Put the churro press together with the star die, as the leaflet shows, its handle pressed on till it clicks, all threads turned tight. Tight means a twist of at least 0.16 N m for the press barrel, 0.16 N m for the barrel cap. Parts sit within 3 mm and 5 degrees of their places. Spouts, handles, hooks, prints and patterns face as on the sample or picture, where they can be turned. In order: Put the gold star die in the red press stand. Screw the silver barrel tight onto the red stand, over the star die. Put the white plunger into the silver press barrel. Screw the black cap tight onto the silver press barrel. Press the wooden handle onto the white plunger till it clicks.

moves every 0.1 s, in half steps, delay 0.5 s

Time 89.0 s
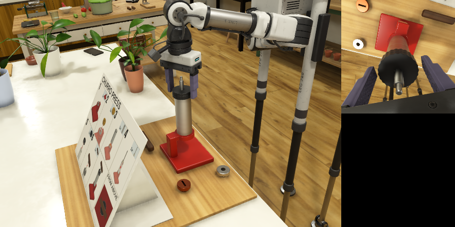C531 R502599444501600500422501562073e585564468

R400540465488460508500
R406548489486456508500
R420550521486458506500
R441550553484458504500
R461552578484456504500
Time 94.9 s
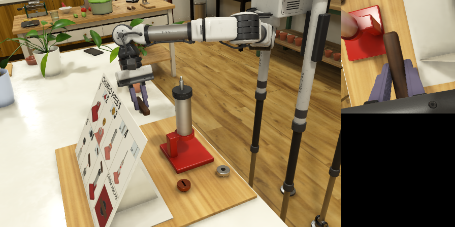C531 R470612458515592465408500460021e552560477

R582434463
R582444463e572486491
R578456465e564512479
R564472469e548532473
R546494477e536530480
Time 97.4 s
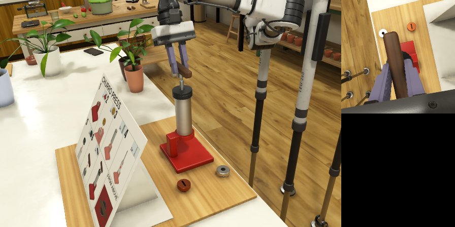C531 R502582444515592463408499460021e580553473

R500512500
R500516500
R500518500
hold
hold
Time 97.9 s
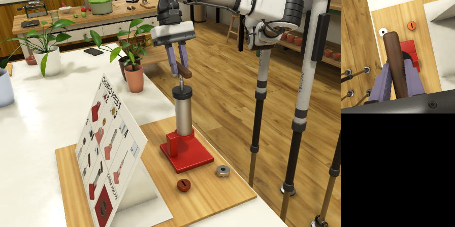C531 R502582443515592465408500460021e580553473

R498508498
R498500498
hold
R500502500502500500500
R500506500
R500512500
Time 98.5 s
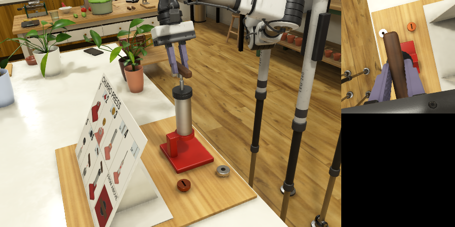C531 R502582444515592463408499460021e580553473

R500516500
R500518500
hold
hold
R500510500
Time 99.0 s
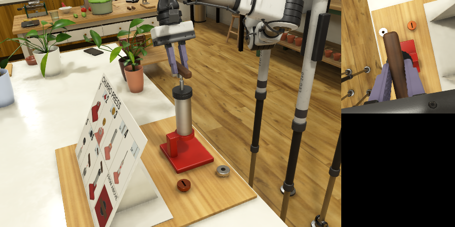C531 R502582443515593465408500460021e580553473

R502500500
hold
R502502500
R502506500
R500510500
R500512500
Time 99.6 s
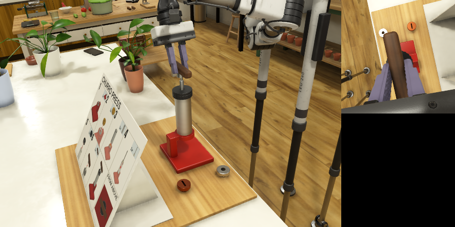C531 R502582443515592464408499460021e580553473

R500508500
R500504500
hold
hold
hold
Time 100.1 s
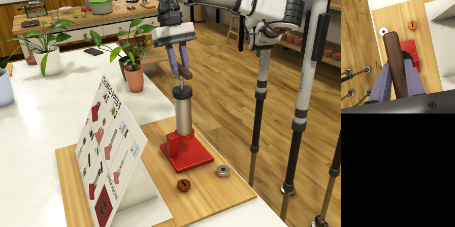C531 R502583443515593465408500460021e580553472

R500504500
R500510500
R500514500
R500518500
R498524500
R498528500
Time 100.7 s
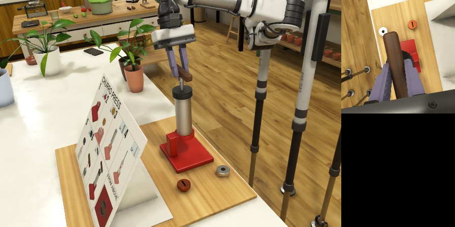C531 R502584443515593465408500460021e580554472

R498530500
hold
R498532500
hold
hold
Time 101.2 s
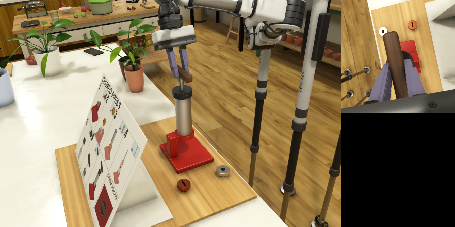C531 R502585444515592464408499460021e581554472

R498524500
R498514500
R498504500
R498492500
R500482500
R500476502
R500482502
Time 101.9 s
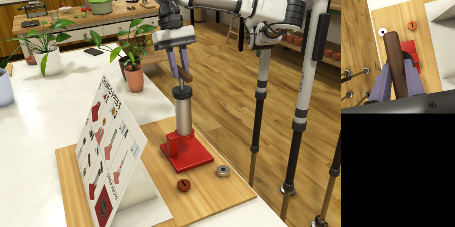C531 R502585444515592464408499460021e581554472

R500490502
hold
hold
hold
R500504500
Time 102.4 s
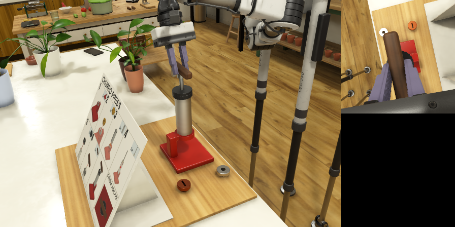C531 R502582443515592465408500460021e580553473

R500510500
R500514500
R500514502
R500512502
R500508502
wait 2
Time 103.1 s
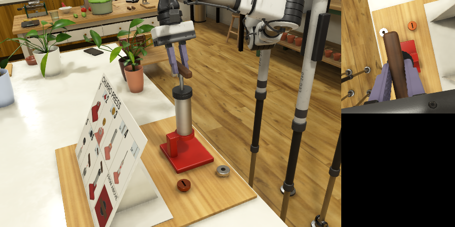C531 R502583443515592465408500460021e580553473

hold
hold
hold
R498500502
hold
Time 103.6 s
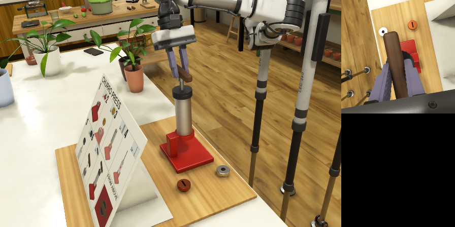C531 R502585443515592465408500460021e581554472

hold
R500500502502500500540
R500500502502500500540
R500500502502500500540
R500500502502500500540
R500500500500500500539
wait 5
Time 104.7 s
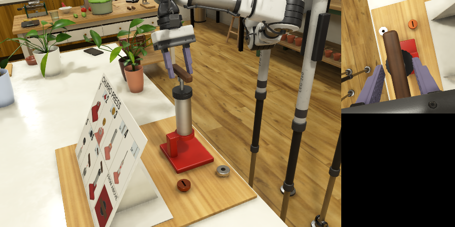C531 R502585444516592465408501460060e580554472

hold
R500498500
R500496500
R500488500
R500478502
R502462504500500502500
R508454510498500502500e500498502
R522466526492500506500e524512494
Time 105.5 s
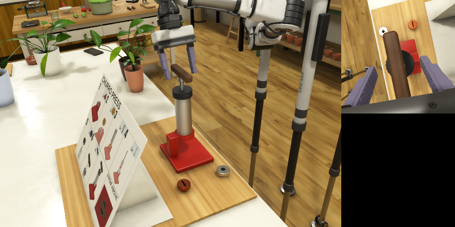C531 R502585444516592465408500460070e580554472

R537486546486502510500e550522487
R553496563482504514500e574518491
R559496571480504516500e580516495
R553498565480504514500e570510501
R543500552484502510500
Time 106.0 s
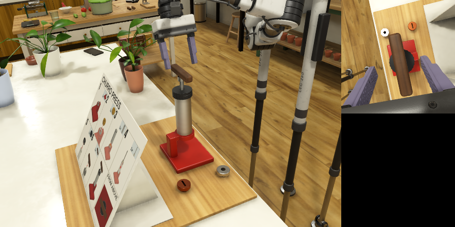C531 R504576446513592463408498460070e581553473

R526502534492502506500
R514500518
R504500506500500500500
hold
hold
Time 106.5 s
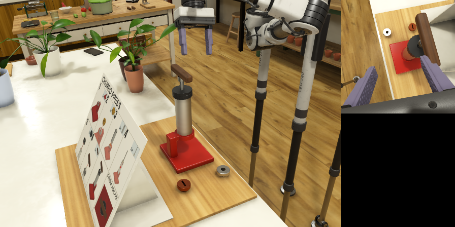C531 R515575460502586449408481465070e596556472

hold
hold
hold
hold
hold
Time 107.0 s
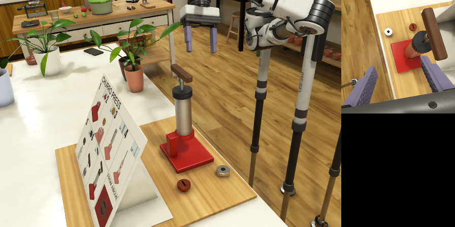C531 R518575464500585447408479466070e601556472

hold
hold
hold
hold
hold
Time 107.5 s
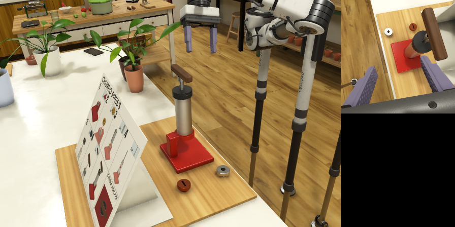C531 R518575464500585447408479466070e601556472

hold
hold
hold
hold
hold
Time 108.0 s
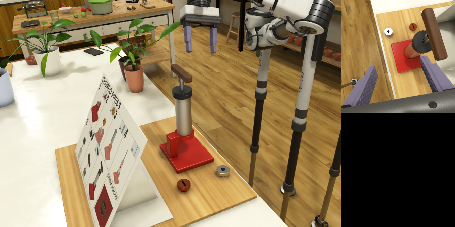C531 R518575464500585447408479466070e601556472

done
